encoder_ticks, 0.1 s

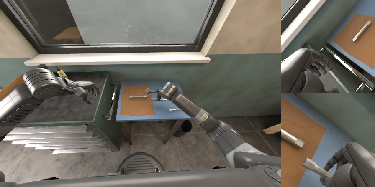R joints 35 31 -45 110 18 -88 53, 483 -153 58, 0 0 -100, 100 -10 0, 2, tips 15 34 124, 16 59 125, 7 44 65, -10 41 57, -21 40 52. L joints 42 61 -31 133 61 -85 35, 391 231 206, 0 0 -100, -94 33 0, 40, tips 15 -19 124, 21 -74 125, 4 -74 125, -12 -75 122, -27 -77 109. Torso joints 361. Base. Head -3 49. Camera 72 -3 598, 65 -3 -76, -5 -100 0
2448,2396,1541,3298,2248,1041,2646,2,15,34,124,16,59,125,7,44,65,-10,41,57,-21,40,52,2524,2740,1701,3559,2738,1080,2447,40,15,-19,124,21,-74,125,4,-74,125,-12,-75,122,-27,-77,109,361,0,0,2048,2014,2603

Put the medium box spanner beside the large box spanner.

2470,2312,1495,3275,2198,997,2676,0,17,51,118,19,42,119,7,45,62,-11,42,56,-21,40,52,2523,2740,1701,3559,2738,1081,2447,40,15,-19,124,21,-75,125,4,-74,125,-12,-75,122,-27,-77,109,362,0,0,2048,2015,2603
